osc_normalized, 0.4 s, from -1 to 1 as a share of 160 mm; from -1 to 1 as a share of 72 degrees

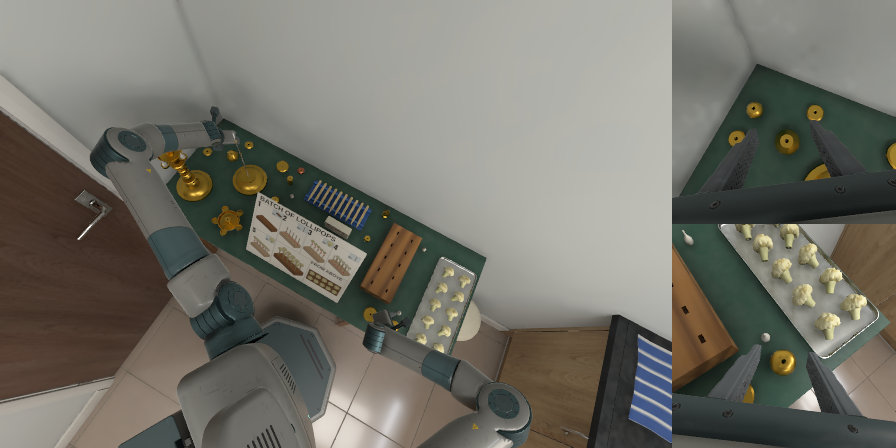R 510 -24 73, 49 -10 -87, -20 -98 0, 68. L 274 933 114, 22 44 -87, 90 -43 1, 76. Base. Camera 214 106 1227, 24 25 -94, 87 -49 9

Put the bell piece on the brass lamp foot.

[0.000, 0.000, 0.000, 0.000, 0.000, 0.000, -0.06, 0.000, 0.003, -0.116, 0.005, -0.004, -0.005, -0.19, 0.000, 0.000, 0.000]
